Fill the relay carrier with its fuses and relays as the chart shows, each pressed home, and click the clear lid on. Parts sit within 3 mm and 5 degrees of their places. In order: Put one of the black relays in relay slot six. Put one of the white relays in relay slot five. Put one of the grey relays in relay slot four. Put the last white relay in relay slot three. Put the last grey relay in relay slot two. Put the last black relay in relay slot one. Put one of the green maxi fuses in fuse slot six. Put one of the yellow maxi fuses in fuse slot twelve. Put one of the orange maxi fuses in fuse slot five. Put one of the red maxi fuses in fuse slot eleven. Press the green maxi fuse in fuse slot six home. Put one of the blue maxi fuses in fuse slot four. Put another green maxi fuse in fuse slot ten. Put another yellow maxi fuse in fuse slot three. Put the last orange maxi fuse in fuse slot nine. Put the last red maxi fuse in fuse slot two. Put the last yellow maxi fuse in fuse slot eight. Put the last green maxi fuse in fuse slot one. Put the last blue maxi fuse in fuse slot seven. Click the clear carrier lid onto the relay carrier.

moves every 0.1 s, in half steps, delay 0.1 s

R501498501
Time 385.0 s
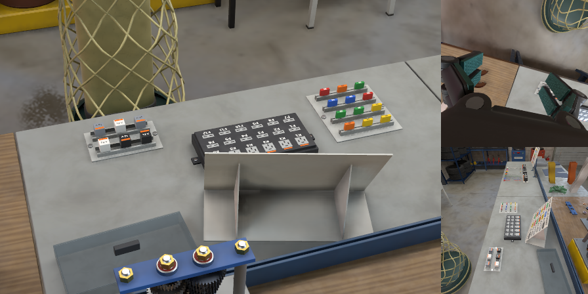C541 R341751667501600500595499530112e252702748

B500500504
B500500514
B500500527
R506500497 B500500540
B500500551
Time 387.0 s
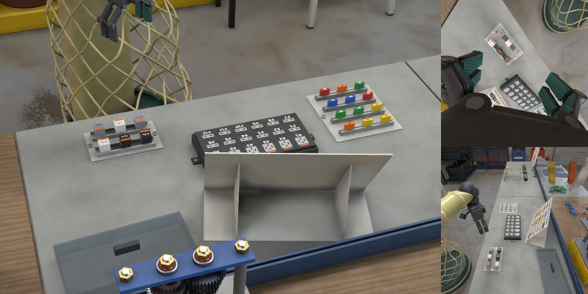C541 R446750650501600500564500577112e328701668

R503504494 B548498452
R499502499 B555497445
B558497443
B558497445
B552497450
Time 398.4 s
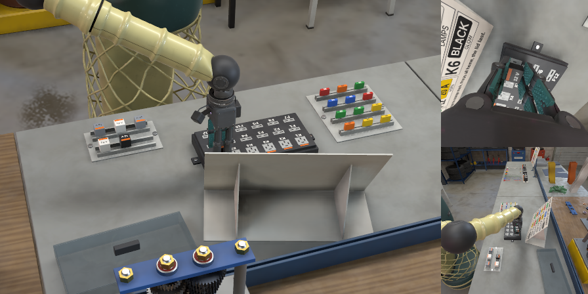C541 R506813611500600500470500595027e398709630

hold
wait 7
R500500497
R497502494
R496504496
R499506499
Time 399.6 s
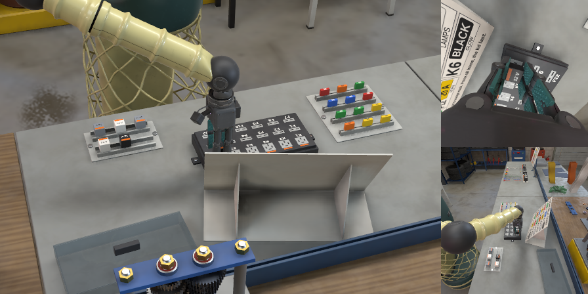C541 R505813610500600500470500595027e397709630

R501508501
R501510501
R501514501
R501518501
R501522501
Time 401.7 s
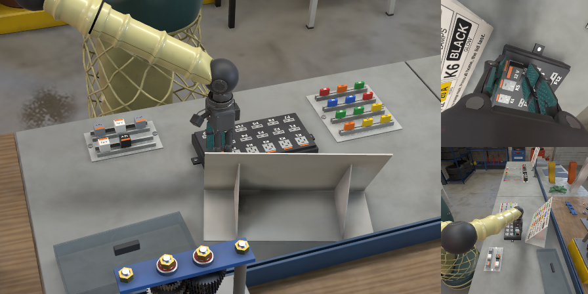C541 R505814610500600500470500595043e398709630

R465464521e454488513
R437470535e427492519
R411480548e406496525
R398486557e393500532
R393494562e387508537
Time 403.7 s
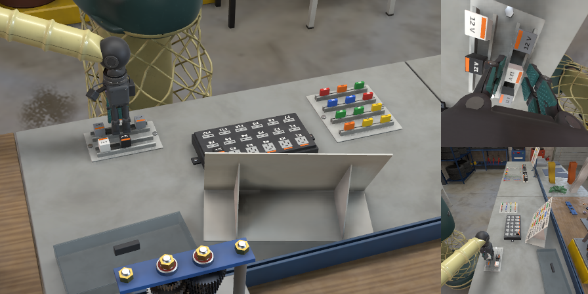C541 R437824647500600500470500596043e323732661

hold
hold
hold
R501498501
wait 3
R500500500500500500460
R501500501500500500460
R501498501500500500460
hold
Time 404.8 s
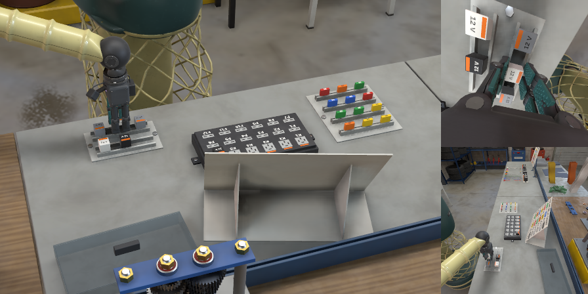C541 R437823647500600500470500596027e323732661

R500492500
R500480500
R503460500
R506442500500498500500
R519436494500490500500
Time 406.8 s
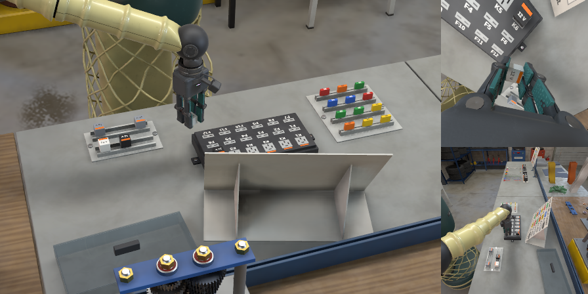C541 R489801626499600500433500426027e375707636

R572506468500406497500e566520477
R572508468499410499500e570518478
R572512468499422499500e569520480
R570518470499440499500
R555528476499460499500
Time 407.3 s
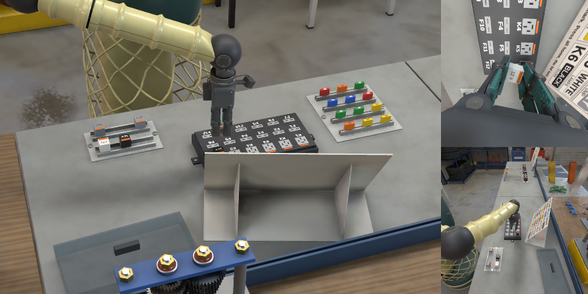C541 R509803617500600501511501401027e395712630

R534536484499478499500
R514538492499492499500
R503530497
R500518500
R500506500500500500500
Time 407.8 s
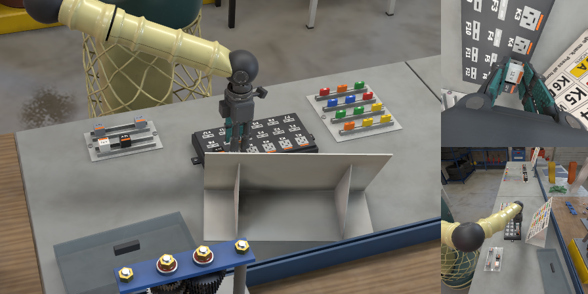C541 R517811614500600500530500405027e404717627

hold
hold
hold
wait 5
R499504501
R499510501
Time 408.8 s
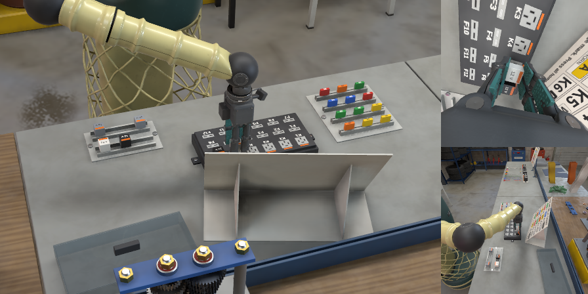C541 R517812614500600500530500405027e405717627

R500512500
R500512500
R500514500
R500518500
R500524500
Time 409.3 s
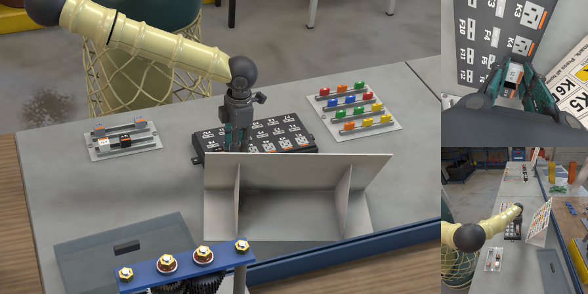C541 R517815614500600500530500405027e405718627

R500526500
R500526500
R500516500
R500508500
R500498500
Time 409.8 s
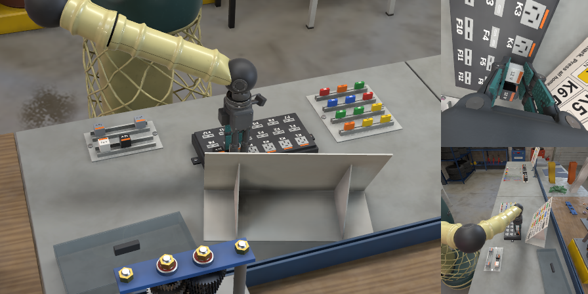C541 R517817614500600500530500405027e405719627

R500496500
hold
hold
R500496500499500501516
hold
hold
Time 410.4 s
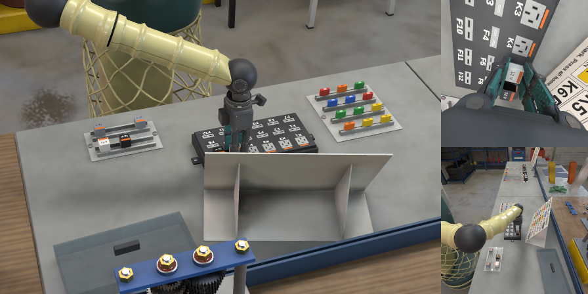C541 R517817613500600500530500405032e405719627

hold
R501494501
R501482501
R496468504
R487460509
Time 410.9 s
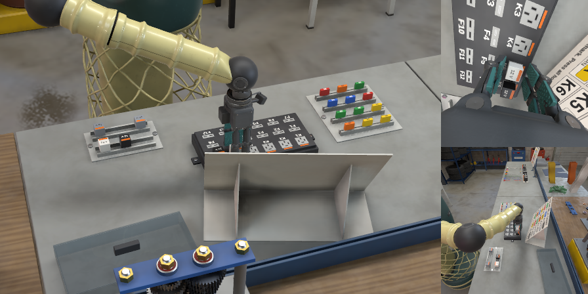C541 R517814614500600500530500405043e404717627

R467462520
R439472538
R416480551e407492518
R403486558e397502522
R396492562
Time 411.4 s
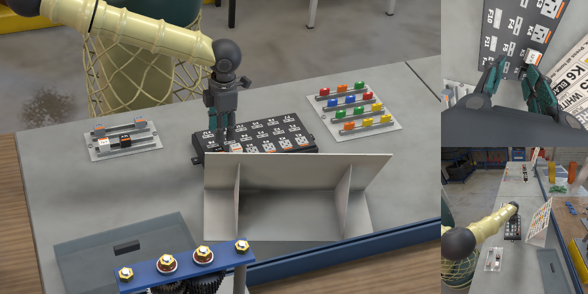C541 R504807621500600499530499405043e390713630

R395500563
R395504566
R395508566
R395514563
R396520562e392544549
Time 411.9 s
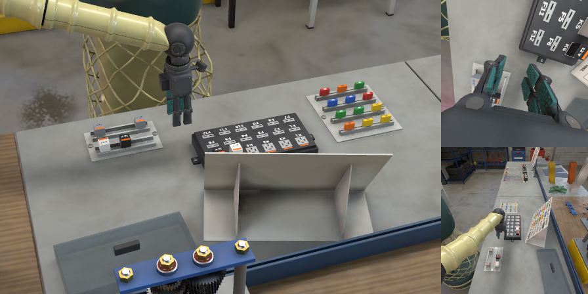C541 R476807637501600499530499405043e360716639

R405530559e401550549
R418540550e419548545
R441548536e445538532
R470552520e480528511
R490546507
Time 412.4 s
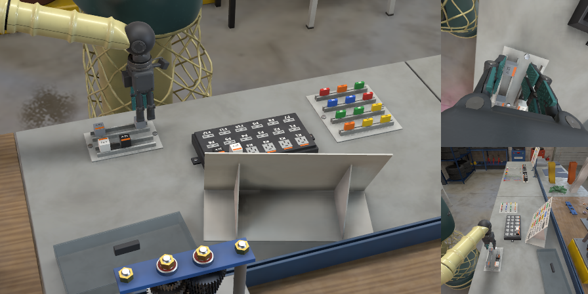C541 R452817651501600500530499405043e336729650

R499534501
R500518500
hold
R501502501
R501500501
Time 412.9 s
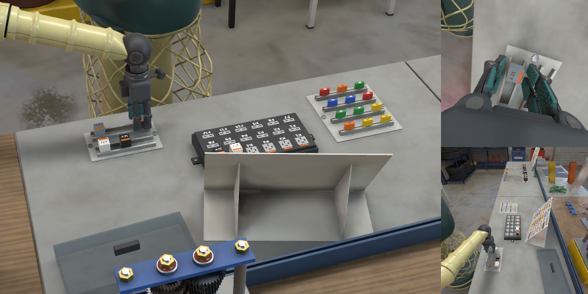C541 R451823651500600500530500405043e336731650

hold
hold
R501500501500502500460
R501500501500502500460
R501498501500500500460
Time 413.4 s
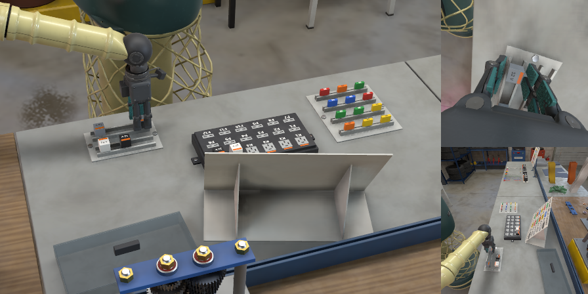C541 R451824651500600500530500404033e336731650

hold
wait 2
R499492501
R499476501
R503456500
R509436497
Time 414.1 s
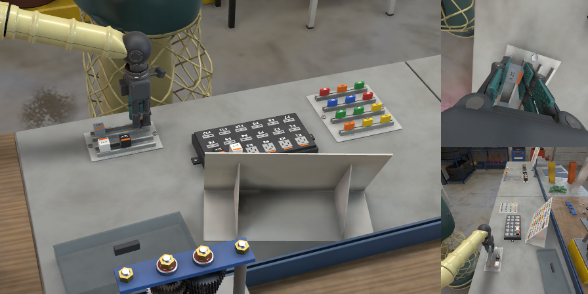C541 R451821651501600500530500405027e335730650

R533430486
R568436470
R599452457e599444445
R616464449e618450442
R622476446e624456445
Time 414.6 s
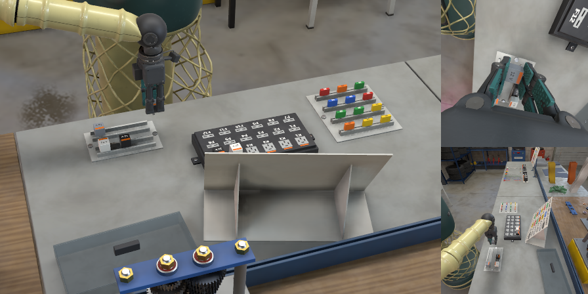C541 R464805646500600500530500405027e348719644

R622484443e625464452
R622492443e623476459
R625496443e622488463
R625502443
R621508445
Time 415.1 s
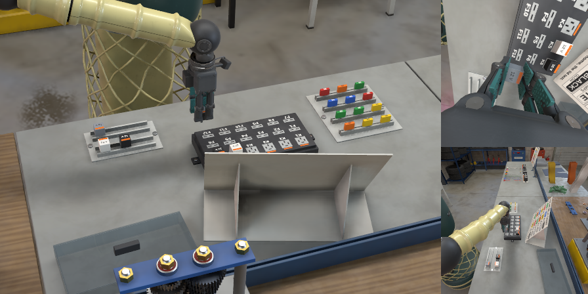C541 R497801631499600501530501404027e383711632

R612516447
R599520454
R575530466
R545540477
R519542488
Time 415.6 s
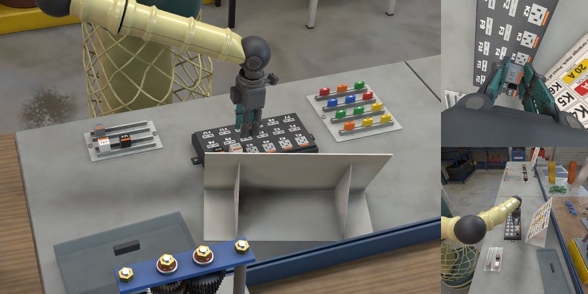C541 R527806619499600501530501404027e414714628

R504536496
R499522499
hold
hold
R500500500
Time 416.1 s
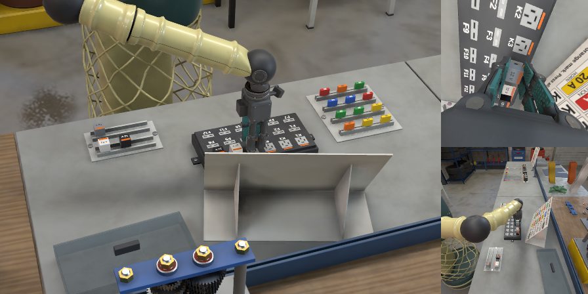C541 R528813617500600500530500404027e416716627

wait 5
R501502501
R503506500
R503510500
R500510500
R500514500
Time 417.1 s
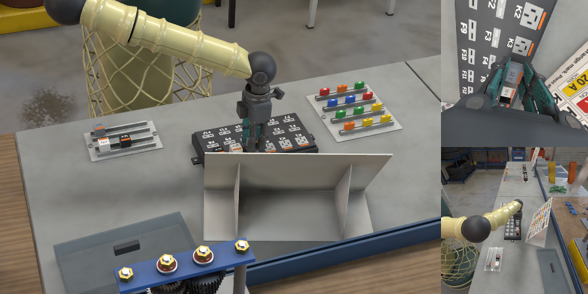C541 R529815617500600500530500404027e416717627

R499518501
R499522501
R499526501
R500526500
R500516500
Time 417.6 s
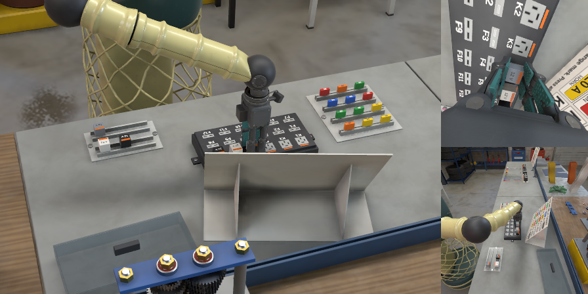C541 R529817617500600499530499405027e417718627

R499506501
R499498501
R499496501
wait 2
R500496503501500501516
hold
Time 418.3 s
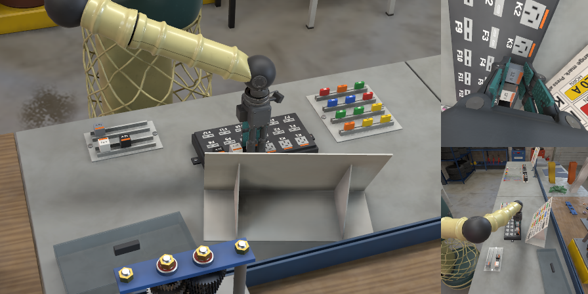C541 R529817617500600499530499405027e417718627

hold
hold
R501492499
R501478499
R493464501
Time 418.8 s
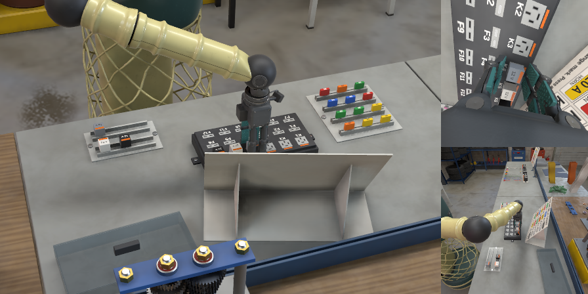C541 R528816617500600500530500404043e416717627

R477460505
R446466507
R413474510e406492508
R386482513
R374488514
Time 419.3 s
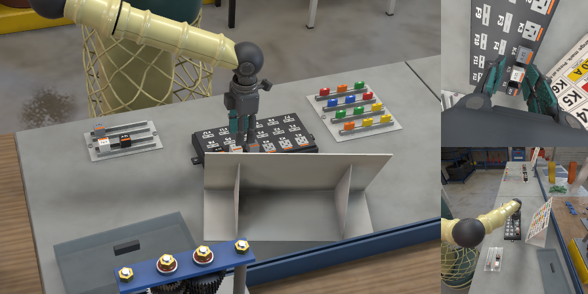C541 R517807618500600500530500404043e404714628

R366492515
R366496515
R366500515
R368504517
R368506517e368540555
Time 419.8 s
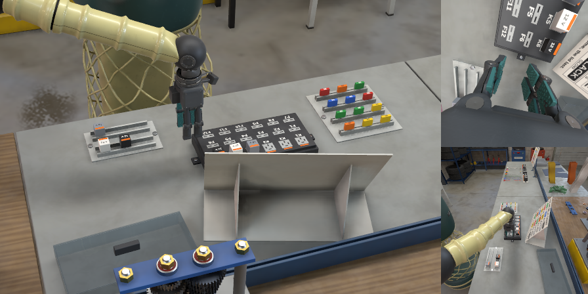C541 R482806622501600500530499405043e368715636

R366510515
R366516515
R369520515
R378526516
R392534513
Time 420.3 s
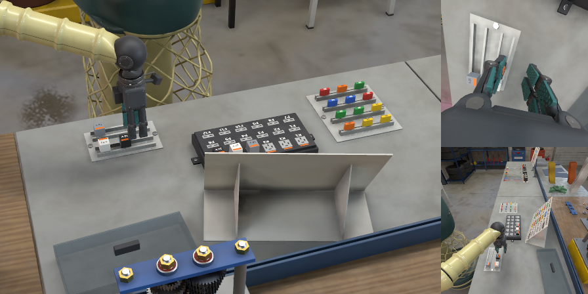C541 R447809625501600500530500405043e332729653

R419544510
R453554506
R480550502
R494536503
R499520501
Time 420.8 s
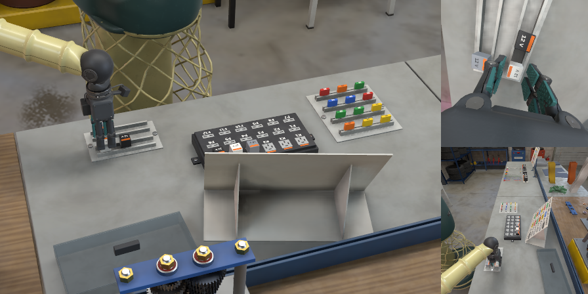C541 R429821626501600500530500405043e317741665

hold
hold
hold
R501500501499500501460
R501500501500500500460
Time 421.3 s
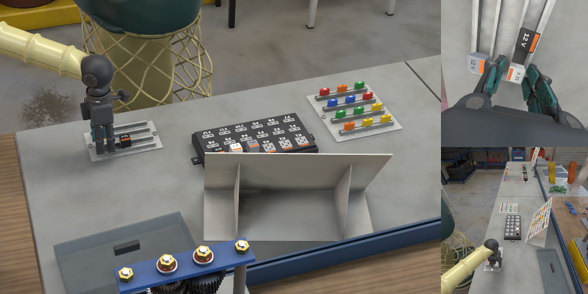C541 R428824627500600500530500405043e318741665

R501500501500500500460
R501498501500500500468
hold
hold
R500492500
R500476500
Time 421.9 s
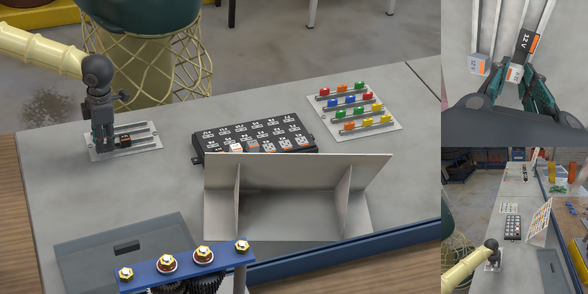C541 R428823627500600500530500405027e317741665

R503456500500502500500
R508440500
R531436498500512500500
R565442497500530500500
R592456493501552501500e574440433
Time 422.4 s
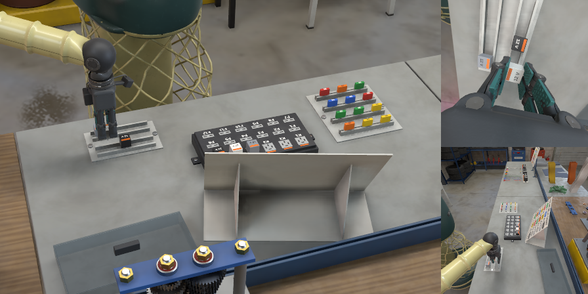C541 R433810626501600500523500403027e318738665

R602468492500570500500e586442431
R604478494499582499500e588442436
R601482493499588499500e593446441
R602488492499590499500e598456444
R602490492499590499500
